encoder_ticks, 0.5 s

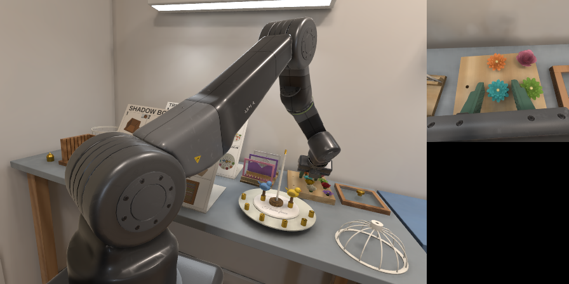R joints 29 64 56 44 27 118, 744 -344 840, 69 -1 -73, -1 -100 1, 46. Torso joints 449. Base. Camera -157 -173 1162, 93 26 -25, 29 -95 9
2372,2771,2687,2550,2360,3388,46,449,0,0,2048

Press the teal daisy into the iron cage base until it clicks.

2372,2770,2686,2546,2362,3392,40,449,0,0,2048
